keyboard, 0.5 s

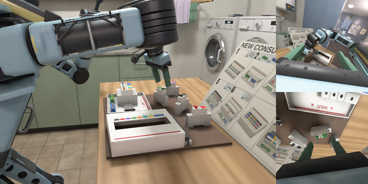R 99 240 809, 28 95 16, -50 0 87, 60. L -118 2 905, 58 7 -81, -81 -7 -59, 110. Base. Camera 344, 0 33 94, 100 1 0

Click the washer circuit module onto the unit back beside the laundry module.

R> a1 f16
